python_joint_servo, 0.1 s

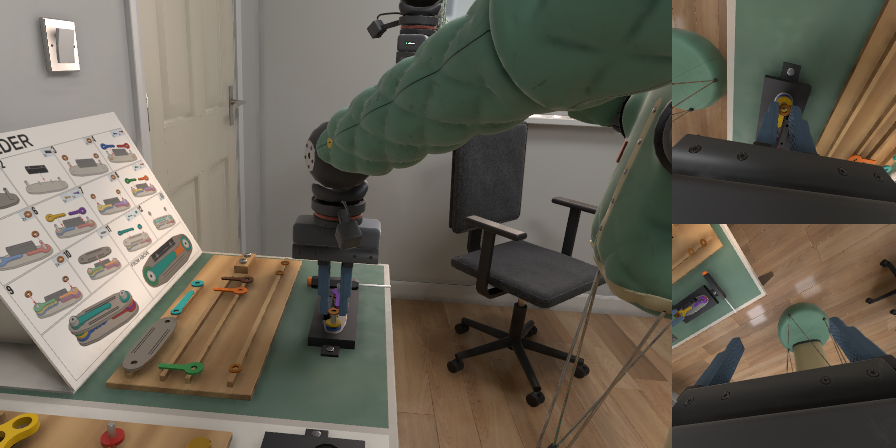R joints 105 22 -79 118 -71 97 -81, 537 84 1114, 0 0 -100, 0 -100 0, 110. L joints -31 111 18 130 95 -67 -27, 553 429 871, 0 0 -100, 97 26 0, 15. Torso joints 564. Base. Camera 359 993 1190, 31 -89 -32, -94 -34 4
right.servo_j([1.826, 0.388, -1.386, 2.064, -1.233, 1.700, -1.421])
right.gripper.move(0.110)
left.servo_j([-0.536, 1.944, 0.310, 2.267, 1.656, -1.173, -0.474])
left.gripper.move(0.015)
torso.move(0.564)
base.move(0.000, 0.000, 0.000)

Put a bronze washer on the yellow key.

left.servo_j([-0.541, 1.943, 0.308, 2.267, 1.650, -1.166, -0.473])
left.gripper.move(0.000)
